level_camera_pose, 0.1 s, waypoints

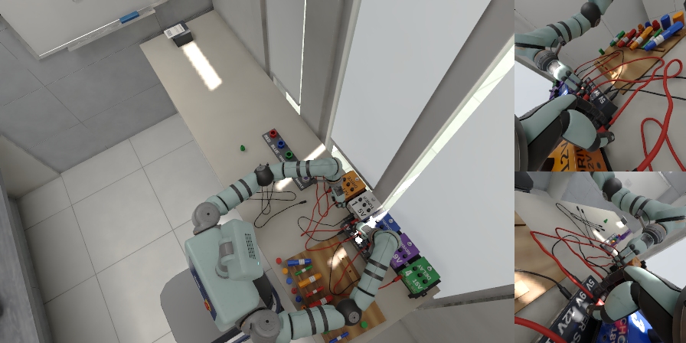R 312 1412 357, -1 100 0, -51 -1 86, 17, tips 13 25 104, 18 54 106, 3 55 105. L 233 1413 500, 0 100 0, -48 0 87, 14, tips 14 -26 104, 18 -53 105, 4 -54 105. Base. Camera 1509, -8 90 42, 100 8 0
R578853339499600500449499586017t500500500i500500500m500500500 L558853375500600500452500587014t500500500i500500500m500500500 B500500500

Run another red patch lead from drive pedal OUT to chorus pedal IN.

R578853339499600500449499586018t500499500i500501500 L558851375500600500451500587021t497504500i500497500m500498500 B500499500
